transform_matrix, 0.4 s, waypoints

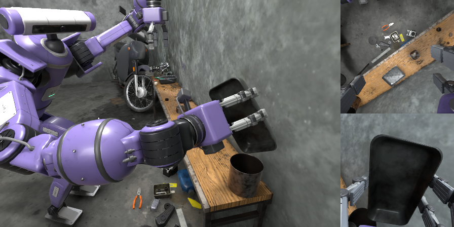R 915 -226 255, 61 79 -6, 67 -47 57, 101. L 580 197 368, 0 0 -100, 0 100 0, 128. Camera 849 -687 459, -22 88 -43, 97 22 -4
right matrix: -0.421 0.674 0.607 0.915 0.388 -0.471 0.792 -0.226 0.820 0.569 -0.064 0.255; gripper: 0.101
left matrix: -1.000 -0.001 0.000 0.580 -0.001 1.000 0.000 0.197 0.000 0.000 -1.000 0.368; gripper: 0.128

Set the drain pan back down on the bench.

right matrix: -0.402 0.744 0.533 0.898 0.572 -0.250 0.781 -0.197 0.715 0.619 -0.325 0.261; gripper: 0.091
